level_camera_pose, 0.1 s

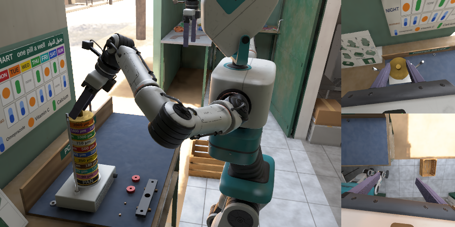R 109 317 1545, 0 100 0, 33 0 94, 128. L -279 398 844, -57 82 10, 18 0 98, 56. Base. Camera 1596, 1 43 90, 100 -3 0
R527579636500600500533500594128 L430599461443582510518500598056 B500500500

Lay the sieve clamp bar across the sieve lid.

L431599461443582510518500598056
